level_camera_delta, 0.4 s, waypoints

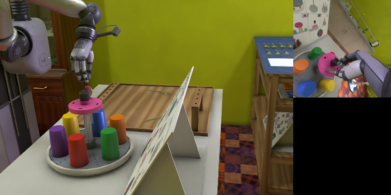R -195 295 935, 0 100 0, -29 0 -96, 13, tips 12 26 104, 20 52 105, 5 52 105, -8 34 56. Base. Camera 1336, -2 37 93, 100 4 0

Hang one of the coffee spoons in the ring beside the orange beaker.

R499528500500499501499t500500500i500500499m500500500r500500500 B500500500
